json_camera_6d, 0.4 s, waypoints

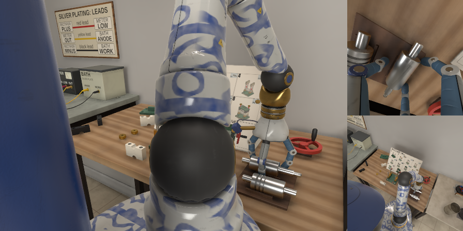R 263 141 639, 4 94 33, 57 -30 77, 78, tips 0 -48 147, 41 23 146, -40 23 147. Base. Camera 383, -4 -94 -33
{"arm": {"position": [0.263, 0.141, 0.639], "rotation": [-0.821, -0.163, 0.547, 0.570, -0.295, 0.767], "gripper": 0.078, "thumb": [0.000, -0.048, 0.147], "index": [0.041, 0.023, 0.146], "middle": [-0.040, 0.023, 0.147]}, "base": [0.000, 0.000, 0.000]}

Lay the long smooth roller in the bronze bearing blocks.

{"arm": {"position": [0.264, 0.141, 0.639], "rotation": [-0.821, -0.163, 0.547, 0.570, -0.296, 0.766], "gripper": 0.059, "thumb": [0.000, -0.037, 0.147], "index": [0.031, 0.018, 0.146], "middle": [-0.030, 0.017, 0.147]}, "base": [0.000, 0.000, 0.000]}
